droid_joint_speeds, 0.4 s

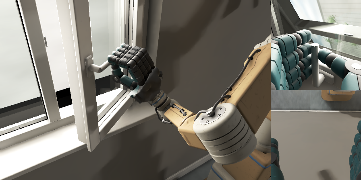R joints 22 141 122 -35 85 115, 290 -337 1487, 0 0 -100, 0 100 0, 156, tips 0 -96 181, 43 93 184, 14 93 184, -14 93 184, -43 93 184. L joints -49 78 127 100 89 -46, 325 598 1408, 68 45 58, 50 30 -81, 11, tips 0 18 178, 43 -19 182, 14 -19 182, -14 -19 182, -43 -19 182. Torso joints 737. Camera -282 929 1819, 65 -44 -62, -53 -85 4

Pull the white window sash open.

[0.00, 0.00, 0.00, 0.00, 0.00, 0.00, 0.00, 0.000, 0.000, 0.000, 0.000, 0.000, 0.000, 0.000, 0.000, 0.000, 0.000, 0.000, 0.000, 0.000, 0.000, 0.000, 0.00, -0.02, 0.02, 0.00, -0.01, -0.04, 1.00, 0.000, 0.006, 0.006, 0.000, -0.003, 0.001, 0.000, -0.003, 0.001, 0.000, -0.003, 0.001, 0.000, 0.000, 0.000, 0.000]
